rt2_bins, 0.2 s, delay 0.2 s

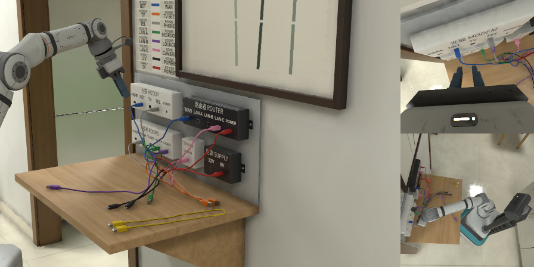R 396 572 251, 38 20 -90, 45 -89 -1, 23. Base. Camera 754 -1305 564, -6 97 -23, 100 6 0

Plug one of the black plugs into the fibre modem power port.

0 134 98 121 127 127 76 203 128 128 128
